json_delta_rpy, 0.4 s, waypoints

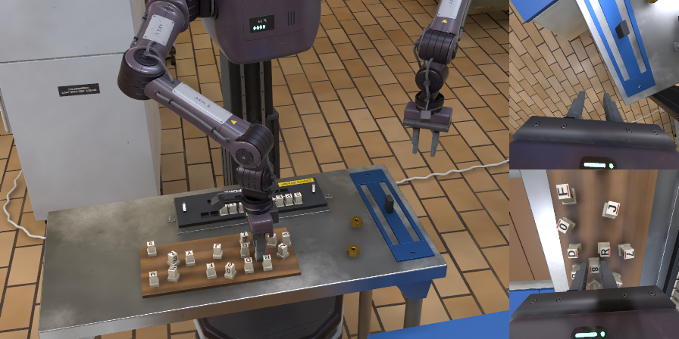R 516 -199 41, 0 0 -100, -99 15 0, 24. L 405 296 119, 0 0 -100, -68 -73 0, 34. Base. Camera 1735 -615 1118, -79 27 -55, 35 94 -4

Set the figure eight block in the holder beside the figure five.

{"right": {"position": {"x": 0.5, "y": 0.0, "z": -3.7}, "rotation": {"roll": -0.1, "pitch": 0.1, "yaw": 0.0}, "grip": 0.00}, "left": {"position": {"x": 0.0, "y": 0.1, "z": 0.0}}, "base": {"forward": 0.0, "left": 0.1, "turn_left": 0.0}}
